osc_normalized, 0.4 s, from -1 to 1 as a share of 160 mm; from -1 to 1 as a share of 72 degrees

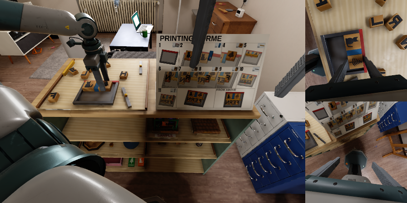R 359 43 333, 0 0 -100, 0 -100 0, 128. L 421 533 37, 0 -1 -100, 84 55 0, 62. Base. Camera 120 48 470, 56 38 -73, 56 -83 0

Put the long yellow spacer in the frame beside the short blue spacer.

[0.000, 0.000, 0.000, 0.000, 0.000, 0.000, -1.00, 0.002, 0.000, 0.061, 0.000, 0.000, 0.000, 0.03, 0.000, 0.000, 0.000]
